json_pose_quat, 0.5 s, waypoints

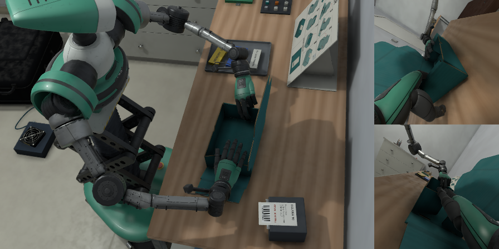R 516 -122 9, -8 52 -85, 8 86 51, 29, tips 54 104 74, 27 143 97, 4 153 102, -17 145 98, -40 122 86. L 544 132 36, 36 -19 -91, -8 97 -23, 46, tips 15 -18 124, 24 -80 126, 6 -78 126, -9 -36 63, -21 -39 59. Base. Camera 744 -859 1290, -26 56 -79, 95 29 -11
{"right": {"position": [0.516, -0.122, 0.009], "rotation": [0.048, -0.027, -0.962, -0.267], "gripper": 0.029, "thumb": [0.054, 0.104, 0.074], "index": [0.027, 0.143, 0.097], "middle": [0.004, 0.153, 0.102], "ring": [-0.017, 0.145, 0.098], "little": [-0.040, 0.122, 0.086]}, "left": {"position": [0.544, 0.132, 0.036], "rotation": [0.178, -0.061, 0.976, -0.109], "gripper": 0.046, "thumb": [0.015, -0.018, 0.124], "index": [0.024, -0.080, 0.126], "middle": [0.006, -0.078, 0.126], "ring": [-0.009, -0.036, 0.063], "little": [-0.021, -0.039, 0.059]}, "base": [0.000, 0.000, 0.000]}

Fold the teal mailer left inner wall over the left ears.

{"right": {"position": [0.515, -0.123, 0.002], "rotation": [0.049, -0.030, -0.963, -0.262], "gripper": 0.030, "thumb": [0.051, 0.103, 0.078], "index": [0.027, 0.143, 0.096], "ring": [-0.018, 0.145, 0.097], "little": [-0.040, 0.121, 0.087]}, "left": {"position": [0.543, 0.126, 0.028], "rotation": [0.181, -0.023, 0.977, -0.108], "gripper": 0.041, "thumb": [0.015, -0.014, 0.124], "index": [0.023, -0.075, 0.125], "middle": [0.006, -0.077, 0.124], "ring": [-0.011, -0.047, 0.076], "little": [-0.022, -0.039, 0.059]}, "base": [0.000, 0.000, -0.001]}
